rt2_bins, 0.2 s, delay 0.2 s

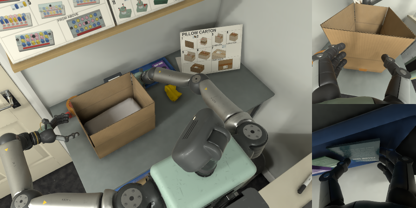R 854 -130 30, 67 3 -74, 11 99 13, 71, tips 0 -43 145, 23 43 147, 0 45 146, -23 42 147. L 585 346 226, 13 -92 -37, -99 -15 1, 89, tips 0 54 145, 23 -53 147, 0 -53 146, -23 -53 147. Camera -100 259 1258, 49 -27 -83, -48 -88 1

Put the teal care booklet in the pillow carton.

0 128 128 130 128 128 128 76 128 129 128 128 126 128 128 128 128 128 128 128 128 128 128 128 128 128 73 128 128 128 128 128 128 128 128 128 128 128 128
